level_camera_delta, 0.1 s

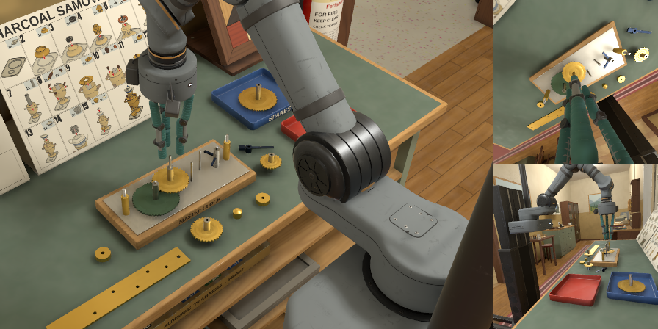R -98 886 1009, 0 100 0, 61 0 79, 24. Base. Camera 1017, 4 67 74, 100 -5 0

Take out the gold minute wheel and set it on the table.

R501513501500500500500 B500500500
